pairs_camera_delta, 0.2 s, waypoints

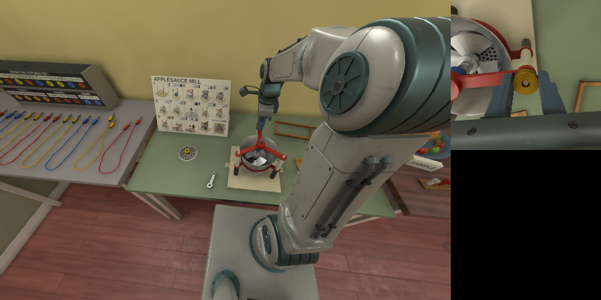R 148 -108 635, 0 59 81, 13 -80 58, 28. Base. Camera 651, 0 -59 -81

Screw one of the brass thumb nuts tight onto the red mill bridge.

position x=+0 y=+0 z=+0 rotation rx=+0.2 ry=+17.6 rz=+24.3 grip=-14 | base forward=+0 left=+0 turn_left=+0.0
